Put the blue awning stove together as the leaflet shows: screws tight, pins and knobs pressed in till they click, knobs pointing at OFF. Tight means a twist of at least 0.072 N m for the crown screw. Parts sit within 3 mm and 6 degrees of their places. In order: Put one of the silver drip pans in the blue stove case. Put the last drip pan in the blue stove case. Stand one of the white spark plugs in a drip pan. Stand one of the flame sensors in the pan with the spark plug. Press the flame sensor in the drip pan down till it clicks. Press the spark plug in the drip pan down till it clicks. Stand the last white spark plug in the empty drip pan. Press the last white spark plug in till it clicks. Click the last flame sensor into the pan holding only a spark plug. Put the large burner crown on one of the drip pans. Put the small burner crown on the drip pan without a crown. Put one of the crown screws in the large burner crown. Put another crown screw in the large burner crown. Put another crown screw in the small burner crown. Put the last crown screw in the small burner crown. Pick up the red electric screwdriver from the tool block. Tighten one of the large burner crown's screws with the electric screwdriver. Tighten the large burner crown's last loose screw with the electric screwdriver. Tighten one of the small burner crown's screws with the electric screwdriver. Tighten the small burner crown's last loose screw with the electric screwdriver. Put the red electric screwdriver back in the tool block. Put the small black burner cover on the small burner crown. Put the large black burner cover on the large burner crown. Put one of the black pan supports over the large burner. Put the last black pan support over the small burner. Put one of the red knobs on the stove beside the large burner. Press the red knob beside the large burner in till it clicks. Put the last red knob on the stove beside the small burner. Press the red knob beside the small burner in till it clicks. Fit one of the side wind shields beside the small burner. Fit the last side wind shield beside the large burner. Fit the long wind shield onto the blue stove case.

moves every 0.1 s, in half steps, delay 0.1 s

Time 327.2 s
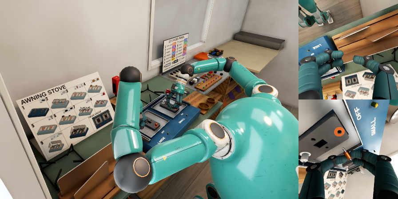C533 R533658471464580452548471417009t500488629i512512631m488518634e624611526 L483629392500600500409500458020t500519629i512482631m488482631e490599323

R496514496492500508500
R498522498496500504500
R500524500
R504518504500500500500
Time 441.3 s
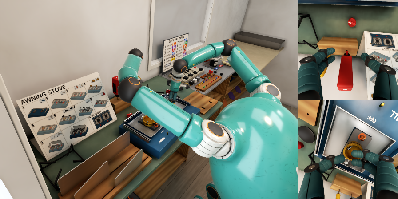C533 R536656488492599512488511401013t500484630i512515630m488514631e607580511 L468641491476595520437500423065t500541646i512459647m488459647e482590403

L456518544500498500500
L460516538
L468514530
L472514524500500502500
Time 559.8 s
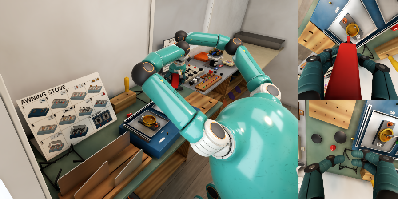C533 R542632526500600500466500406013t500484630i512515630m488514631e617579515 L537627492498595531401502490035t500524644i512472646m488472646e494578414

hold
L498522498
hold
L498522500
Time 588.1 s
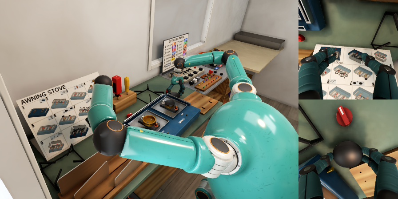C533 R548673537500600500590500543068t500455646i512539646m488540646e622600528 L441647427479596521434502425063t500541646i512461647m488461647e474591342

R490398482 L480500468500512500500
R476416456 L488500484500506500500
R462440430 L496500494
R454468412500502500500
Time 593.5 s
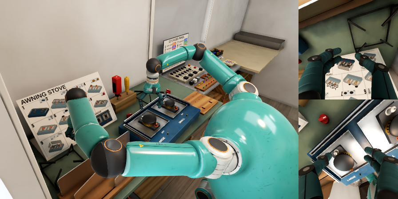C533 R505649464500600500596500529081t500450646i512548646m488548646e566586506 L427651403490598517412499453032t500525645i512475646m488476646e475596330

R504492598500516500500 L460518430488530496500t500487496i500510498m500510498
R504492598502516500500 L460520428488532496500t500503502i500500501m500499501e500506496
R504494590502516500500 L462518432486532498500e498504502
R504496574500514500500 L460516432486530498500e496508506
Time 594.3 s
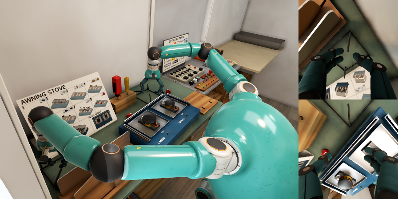C533 R506647495500600499600500510081t500450646i512548646m488548646e579588515 L412659374500600501400500495022t500520645i512481646m488481646e474600330

L496500494498504500500
R500500500
hold
hold
L504520506
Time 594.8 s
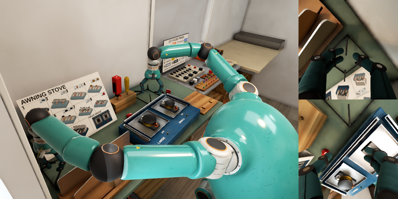C533 R505647495500600500599500510081t500450646i512548646m488548646e579588515 L410659372500600500400500498022t500520645i512481646m488481646e473601331

L508540512500502500500
L508544512500504500500
L508540510
L504536506
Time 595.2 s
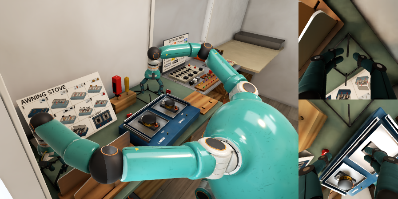C533 R505647495500600500599500510081t500450646i512548646m488548646e579588515 L412666374500600500400500499022t500520645i512481646m488481646e473603330

L502530504
L500516502
hold
hold
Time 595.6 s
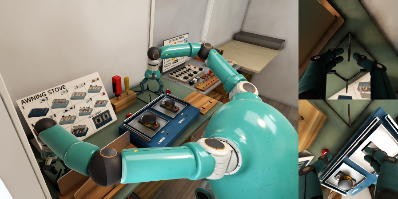C533 R505647495500600500599500510081t500450646i512548646m488548646e579588515 L412672375500600500400500500022t500520645i512481646m488481646e472605331

hold
Lt500495500i500504500m500504500
hold
Lt500495500i500504500m500504500
Lt500495500i500504500m500504500
Lt500495500i500504500m500504500
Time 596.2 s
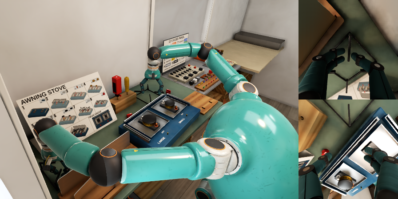C533 R505647495500600500599500510081t500450646i512548646m488548646e579588515 L412672375500600500400500500013t500515645i512485646m488484646e472605331

Lt500495500i500504500m500504500
Lt500499500i500504500m500504500
Lt500501500i500504500m500504500
Li500504500m500505500
Li500505500m500505500
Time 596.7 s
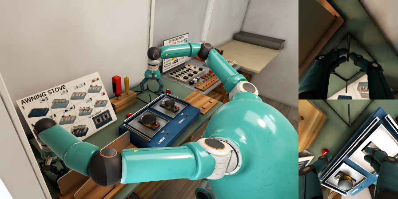C533 R505647495500600500599500510081t500450646i512548646m488548646e579588515 L412672375500600500400500500005t500512646i512490647m488490647e472605331

Li500499500m500505500
Lt500492497i500504498m500504498
Lt500478489i500514493m500514493
Lt500467479i500524486m500523486
Lt500467477i500526485m500526484
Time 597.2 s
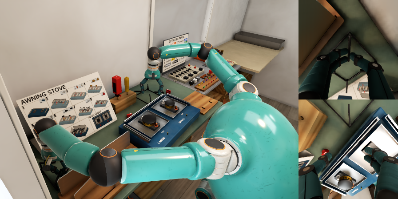C533 R505647495500600500599500510081t500450646i512548646m488548646e579588515 L412672375500600500400500500000t500510645i512493646m488493646e472605331

Lt500467478i500526485m500527484
Lt500468478
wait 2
L500478500
L500458500
L500444500
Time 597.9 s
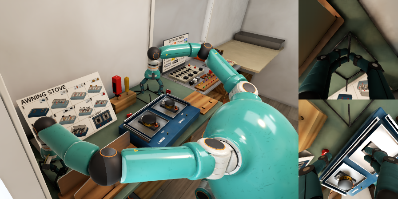C533 R505647495500600500599500510081t500450646i512548646m488548646e579588515 L412669375500600500400500500000t500509644i512493645m488493646e473604331

L500434500
L500418500
L504406502500498500500
L514402512e510460510
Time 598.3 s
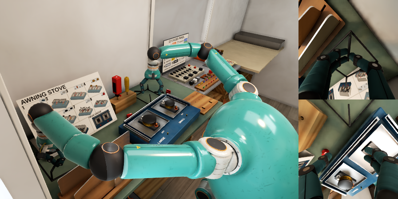C533 R505647495500600500599500510081t500450646i512548646m488548646e579588515 L412653375500600500400500499000t500509644i512493645m488493646e473600331

L526410526502498500500
L546434546502498500500
L562462564500498500500
L570484572500498500500t500469479i500526485m500528482
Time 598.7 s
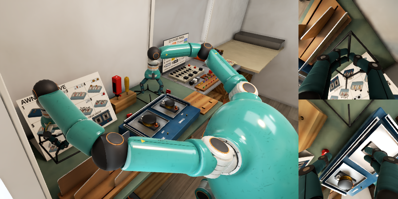C533 R505647495500600500599500510081t500450646i512548646m488548646e579588515 L422636384500600500400500498000t500509644i512493645m488492647e475592333

L572494574
L574498574502498498500
L574498574e500488520
L574498572502498500500e500484524
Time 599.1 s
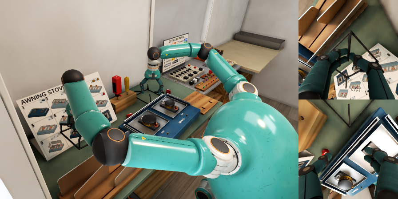C533 R505647495500600500599500510081t500450646i512548646m488548646e579588515 L436636398500600499400500496000t500509644i512493645m488493646e475590335

L578498570e500486526
L582500564502498498500
L586500558
L590498550502498500500
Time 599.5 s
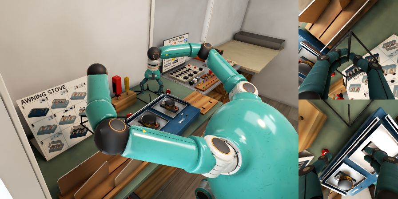C533 R505647495500600500599500510081t500450646i512548646m488548646e579588515 L454636413500600500400500495000t500509644i512493645m488493646e475588341

L594498542500498500500
L596500536500498498500
L598500536502498498500e506482526
L598500534e508478532
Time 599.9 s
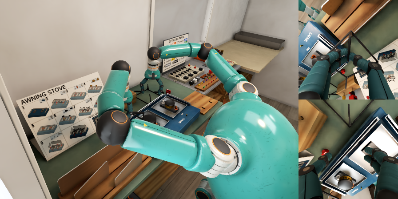C533 R505647495500600500599500510081t500450646i512548646m488548646e579588515 L475636422500600499400500493000t500509644i512493645m488493646e475585347

L598500534502498500500e508480538
L596498534e510480542
L592500532500498498500
L574500526
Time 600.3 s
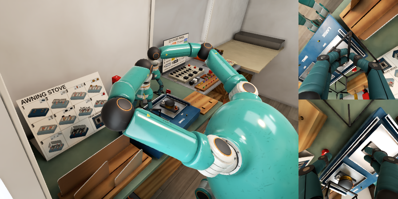C533 R505647495500600500599500510081t500450646i512548646m488548646e579588515 L496636430499600500400499492000t500509644i512493645m488493646e477580355

L554498518
L528498508t500469480m500529481
hold
hold
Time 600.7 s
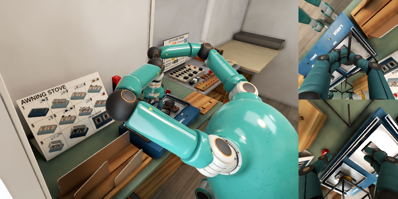C533 R505647495500600500599500510081t500450646i512548646m488548646e579588515 L506637433500600499400500492000t500509644i512493645m488493646e479578363

hold
L500498502502500500500
hold
hold
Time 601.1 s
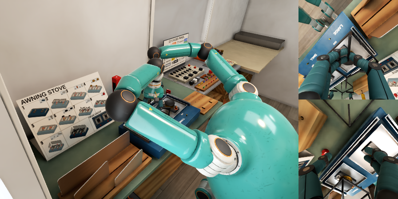C533 R505647495500600500599500510081t500450646i512548646m488548646e579588515 L506637433500600500400500492000t500509644i512493645m488493646e479578363

hold
L498516506506500496500
L496536512512500494500
L494546512514500492500
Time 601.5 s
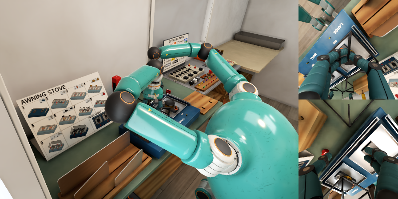C533 R506647495500600500599500510081t500450646i512548646m488548646e579588515 L505639434502600502400502492000t500509644i512493645m488493646e479579362

L496546512514500492500
L498542508510500494500
L500536504
L500528502
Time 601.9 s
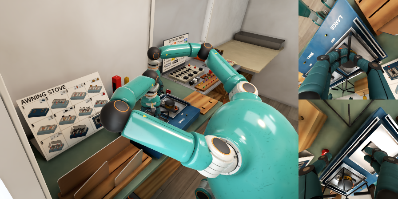C533 R505647495500600500599500510081t500450646i512548646m488548646e579588515 L505649436507599510401508492000t500509644i512493645m488493646e475586360

L500524500
L500522500
L500518500e500502502
L500510500
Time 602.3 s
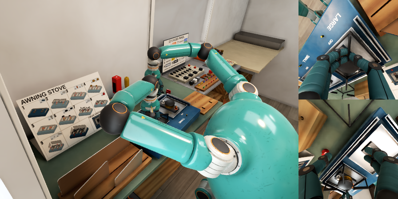C533 R505647495500600500599500510081t500450646i512548646m488548646e579588515 L505655436507599510401508492000t500509644i512493645m488493646e474589360

hold
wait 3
L498504502
Lt500470481
L496504500
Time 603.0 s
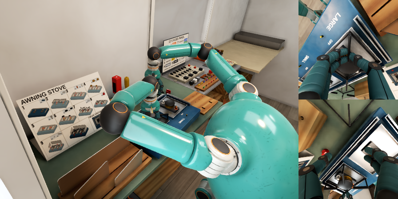C533 R505647495500600500599500510081t500450646i512548646m488548646e579588515 L505655437507599510401508492000t500509644i512493645m488493646e474588360

L496504498
L498504496
L500504494
L504504494
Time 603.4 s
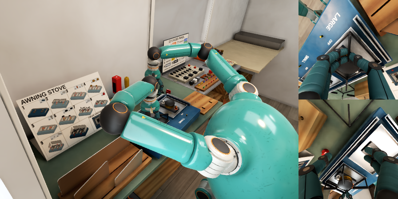C533 R506647495500600500599500510081t500450646i512548646m488548646e579588515 L505655437507599511401508492000t500509644i512493645m488493646e474589360

L506504496
L506504500
L504504504
L502504506
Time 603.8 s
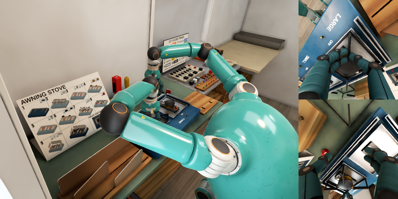C533 R505647495500600500599500510081t500450646i512548646m488548646e579588515 L505655436507599511401508492000t500509644i512493645m488493646e474588360

L498504508
L494504504
L492504500
L496504498
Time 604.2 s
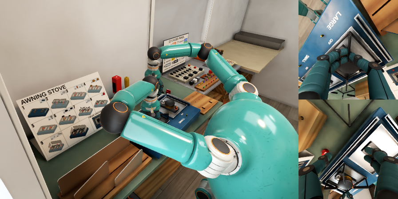C533 R506647495500600500599500510081t500450646i512548646m488548646e579588515 L505655437507599510401508492000t500509644i512493645m488493646e474589361

L498504496
L500504496
L500504496
hold
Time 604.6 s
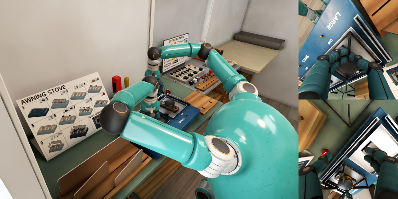C533 R505647495500600500599500510081t500450646i512548646m488548646e579588515 L505655437507599511401508492000t500509644i512493645m488493646e474589361

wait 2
L498502494
L496500490
L496500488
L496502490
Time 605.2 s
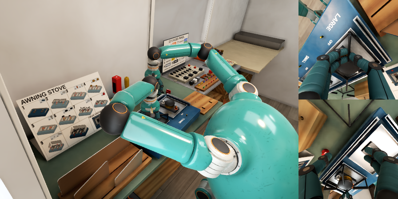C533 R505647495500600500599500510081t500450646i512548646m488548646e579588515 L505655436507599510401508492000t500509644i512493645m488493646e474589360

Lm500529480
hold
hold
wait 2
L502502500496500504500
